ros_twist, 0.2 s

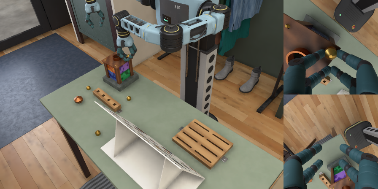R 343 -415 250, 0 0 -100, -87 50 0, 34, tips 18 -25 132, 19 26 131, -19 25 131, -19 -25 131. L 371 -102 164, 1 1 -100, -60 80 0, 18, tips 18 17 131, 19 -17 131, -19 -6 127, -19 6 127. Base. Camera 988 817 895, -44 -59 -67, -75 66 -10

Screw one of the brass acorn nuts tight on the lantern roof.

right_twist: {linear: {x: 0.000, y: 0.000, z: 0.000}, angular: {x: 0.00, y: 0.00, z: 0.00}}
right_gripper: {position: 0.034}
right_thumb: {thumb_x: 0.000, thumb_y: 0.000, thumb_z: 0.000}
right_index: {index_x: 0.000, index_y: 0.000, index_z: 0.000}
right_middle: {middle_x: 0.000, middle_y: 0.000, middle_z: 0.000}
right_ring: {ring_x: 0.000, ring_y: 0.000, ring_z: 0.000}
left_twist: {linear: {x: 0.001, y: 0.000, z: 0.000}, angular: {x: 0.00, y: 0.00, z: -0.06}}
left_gripper: {position: 0.003}
left_thumb: {thumb_x: 0.000, thumb_y: 0.014, thumb_z: 0.006}
left_index: {index_x: 0.000, index_y: -0.024, index_z: 0.012}
left_middle: {middle_x: 0.000, middle_y: -0.011, middle_z: 0.007}
left_ring: {ring_x: 0.000, ring_y: 0.011, ring_z: 0.007}
cmd_vel: {linear: {x: 0.000, y: 0.000}, angular: {z: 0.00}}
